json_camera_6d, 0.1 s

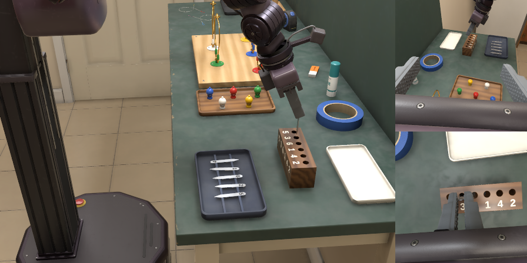R 210 -46 987, 42 76 49, 3 53 -85, 8. L 96 -439 1256, 32 72 -61, -95 25 -20, 110. Camera 615, -2 -85 -53
{"right": {"position": [0.210, -0.046, 0.987], "rotation": [0.909, -0.366, -0.200, 0.028, 0.532, -0.846], "gripper": 0.008}, "left": {"position": [0.096, -0.439, 1.256], "rotation": [-0.011, -0.646, -0.763, -0.948, 0.251, -0.198], "gripper": 0.110}}

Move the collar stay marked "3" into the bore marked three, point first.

{"right": {"position": [0.211, -0.037, 0.992], "rotation": [0.905, -0.377, -0.197, 0.037, 0.532, -0.846], "gripper": 0.005}, "left": {"position": [0.096, -0.439, 1.256], "rotation": [-0.012, -0.646, -0.763, -0.947, 0.251, -0.198], "gripper": 0.110}}
